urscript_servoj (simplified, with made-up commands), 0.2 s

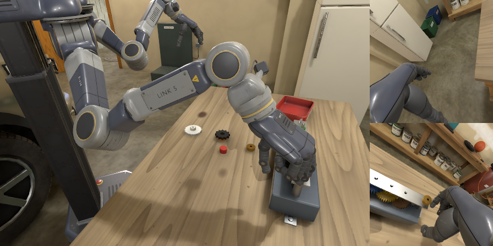R joints 79 64 -44 70 33 -80 18, 436 -679 113, 1 -1 -100, 63 -78 2, 28, tips 15 17 124, 15 77 125, 7 43 74, -10 40 66, -21 39 59. L joints -47 69 51 99 -49 -98 -28, 541 132 187, 0 0 -100, -100 0 0, 96, tips 15 12 123, 21 -106 124, 4 -106 125, -13 -107 122, -28 -104 102. Torso joints 535. Base. Camera 174 -912 429, 25 81 -53, 95 -32 -5
right: servoj([1.3751, 1.1205, -0.7765, 1.2143, 0.5768, -1.4041, 0.3121])
right: rq_move(181)
right: set_thumb([0.015, 0.017, 0.124])
right: set_index([0.015, 0.077, 0.125])
right: set_middle([0.007, 0.043, 0.074])
right: set_ring([-0.010, 0.040, 0.066])
right: set_little([-0.021, 0.039, 0.059])
left: servoj([-0.8202, 1.2082, 0.8852, 1.7243, -0.8514, -1.7130, -0.4887])
left: rq_move(0)
left: set_thumb([0.015, 0.012, 0.123])
left: set_index([0.021, -0.106, 0.124])
left: set_middle([0.004, -0.106, 0.125])
left: set_ring([-0.013, -0.107, 0.122])
left: set_little([-0.028, -0.104, 0.102])
set_torso([0.535])
set_base([0.000, 0.000, 0.0000])

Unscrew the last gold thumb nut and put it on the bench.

right: servoj([1.3353, 1.1378, -0.7751, 1.1781, 0.5652, -1.3939, 0.3285])
right: rq_move(179)
right: set_thumb([0.016, 0.017, 0.124])
right: set_index([0.015, 0.077, 0.126])
right: set_middle([0.006, 0.043, 0.074])
left: servoj([-0.8178, 1.2087, 0.8865, 1.7261, -0.8498, -1.7142, -0.4920])
set_base([0.000, 0.000, 0.0001])
